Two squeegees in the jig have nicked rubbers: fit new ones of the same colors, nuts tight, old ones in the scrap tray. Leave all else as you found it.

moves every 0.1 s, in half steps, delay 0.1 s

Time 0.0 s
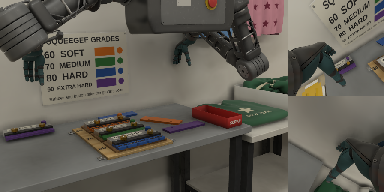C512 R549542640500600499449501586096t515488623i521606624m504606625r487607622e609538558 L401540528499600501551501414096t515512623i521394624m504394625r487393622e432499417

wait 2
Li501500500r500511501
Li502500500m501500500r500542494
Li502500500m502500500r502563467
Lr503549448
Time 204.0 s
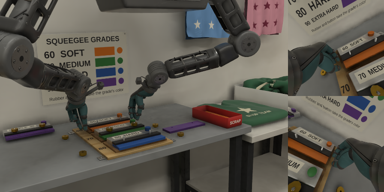C512 R489587559486599491449501586013t515533624i524562626m507561625r490540566e597514549 L439586531514599509552501414014t515468625i524438626m507439626r490460566e422510421

R521468489505492496500e522482518 L502470480499502502500
R548480478509482489500 L508482451497506505500m500495500
R574490463511472486500 L515490420498508508500
R583506459512468484500 L521496396497510510500e486432438
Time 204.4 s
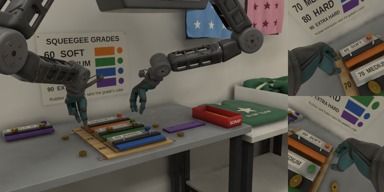C512 R494580557489599493444500583034t515523624i523571626m507572625r490540566e602510552 L439579526512599508550501414033t515477625i524428626m507428626r490460566e420506417

R574518463511472486500 L521498387496512511500
R544518477508482491500 L518496385494514510500
R521512489503492495500 L521496384494512510500
R505506499 L522504390494512510500
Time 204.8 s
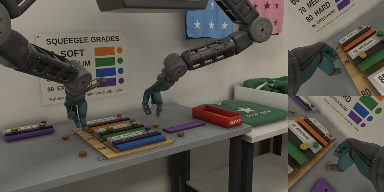C512 R508582550500600499429500571035t515522624i523572626m507572625r490540566e610502554 L443579505506600505543502410034t515477625i524428626m507428626r490460566e417492404

L519512402494510510500e483446478
L512520430496508507500e476470497
L505520461e486490503
L502514485499502502500e497500501
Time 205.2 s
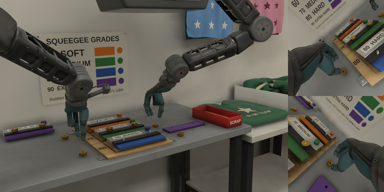C512 R509583550500600500429501570035t515522624i523572626m507572625r490540566e610502554 L446581485500600501536501407034t515477625i524428626m507428626r490460566e413480399

R500500500 L503506495e500502500
hold
hold
hold
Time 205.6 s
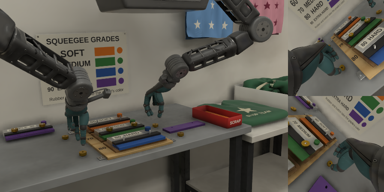C512 R509583550500600500429501570035t515522624i523572626m507572625r490540566e610502554 L447582483499600501536501407034t515477625i524428626m507428626r490460566e413480399

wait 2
R500502500 L499502497
R503508499 L499508497
R503522499 L499524497
R504536498t500506500i500494500m500494500 L501536498t500493500i500507500m500506500
